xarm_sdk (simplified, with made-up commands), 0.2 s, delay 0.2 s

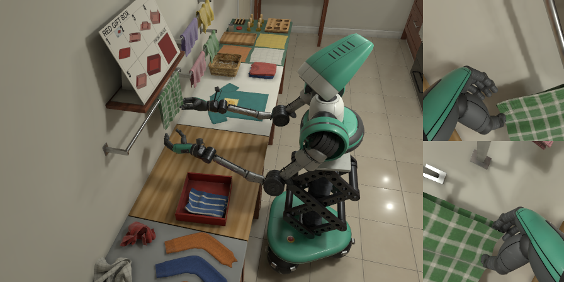R 769 -87 249, 71 68 17, 71 -69 -17, 40, tips 15 19 125, 21 74 126, 4 74 125, -13 75 121, -27 77 109. L 739 168 261, 65 -74 19, -76 -62 17, 40, tips 15 -19 124, 21 -75 125, 4 -75 125, -12 -75 121, -28 -77 109. Base. Camera 195 1247 1303, 22 -70 -68, -97 -25 -6
right.set_servo_cartesian([768.9, -87.3, 249.1, -45.1, -75.8, -90.0])
right.set_gripper_position(353)
right.move_thumb(15.1, 19.3, 124.6)
right.move_index(20.9, 74.3, 125.5)
right.move_middle(4.1, 74.2, 125.1)
right.move_ring(-12.7, 74.9, 121.3)
right.move_little(-27.4, 76.6, 109.1)
left.set_servo_cartesian([738.7, 167.8, 261.0, 41.5, -75.2, 88.6])
left.set_gripper_position(358)
left.move_thumb(14.9, -19.1, 124.1)
left.move_index(20.9, -74.5, 125.2)
left.move_middle(4.1, -74.5, 125.2)
left.move_ring(-12.4, -74.8, 121.3)
left.move_little(-27.6, -76.9, 109.0)
base.move(0.0, 0.0, 0.0)

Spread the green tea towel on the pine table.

right.set_servo_cartesian([768.9, -87.4, 249.3, -45.1, -75.8, -90.1])
right.set_gripper_position(213)
right.move_thumb(15.2, 28.2, 124.6)
right.move_index(20.9, 64.6, 125.6)
right.move_middle(4.2, 66.2, 125.1)
right.move_ring(-12.7, 67.0, 121.3)
right.move_little(-27.5, 68.2, 109.1)
left.set_servo_cartesian([738.7, 167.8, 261.1, 41.5, -75.2, 88.7])
left.set_gripper_position(359)
left.move_thumb(15.0, -18.9, 124.1)
left.move_little(-27.7, -77.0, 109.0)
base.move(0.0, -0.2, 0.0)
